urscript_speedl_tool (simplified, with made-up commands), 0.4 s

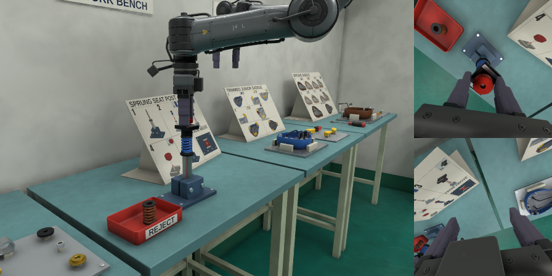R 79 -1 1293, 0 100 0, 79 0 62, 94. L -57 145 833, 0 100 0, 12 0 99, 43. Base. Camera 376, 0 23 97, 100 0 0

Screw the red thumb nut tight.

right: speedl(in_tool([0.000, 0.000, 0.000, 0.00, 0.00, 0.00]), a=5)
right: rq_move(0)
left: speedl(in_tool([-0.001, 0.000, 0.000, 0.00, 0.00, -0.49]), a=5)
left: rq_move(138)
set_base([0.000, 0.000, 0.000])
